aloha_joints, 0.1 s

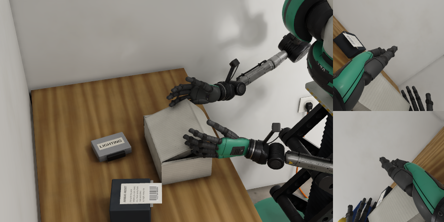R joints -17 32 -11 120 44 14 68, 462 -147 157, 54 83 16, 82 -56 14, 23, tips 69 88 87, 31 122 115, 5 130 121, -21 120 117, -45 105 99. L joints -3 12 -27 111 8 4 87, 472 -29 154, 38 -91 15, -90 -40 -14, 23, tips 69 -88 87, 31 -122 114, 6 -130 121, -21 -119 117, -45 -105 99. Torso joints 253. Base. Camera 968 1063 1133, -25 -75 -61, -94 33 -1
[-0.055, 0.204, -0.480, 1.945, 0.132, 0.078, 1.516, 0.24, 0.069, -0.088, 0.087, 0.031, -0.122, 0.114, 0.006, -0.130, 0.121, -0.021, -0.119, 0.117, -0.045, -0.105, 0.099, -0.290, 0.564, -0.194, 2.102, 0.776, 0.248, 1.189, 0.24, 0.069, 0.088, 0.087, 0.031, 0.122, 0.115, 0.005, 0.130, 0.121, -0.021, 0.120, 0.117, -0.045, 0.105, 0.099, 0.253, 0.000, 0.000, 0.000]

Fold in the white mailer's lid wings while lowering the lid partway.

[-0.040, 0.225, -0.502, 1.908, 0.146, 0.129, 1.532, 0.24, 0.068, -0.088, 0.087, 0.031, -0.122, 0.114, 0.006, -0.131, 0.121, -0.023, -0.116, 0.118, -0.043, -0.100, 0.102, -0.267, 0.597, -0.237, 2.064, 0.766, 0.312, 1.219, 0.24, 0.068, 0.088, 0.087, 0.031, 0.121, 0.115, 0.005, 0.130, 0.121, -0.022, 0.118, 0.118, -0.043, 0.100, 0.102, 0.253, 0.000, 0.000, 0.000]
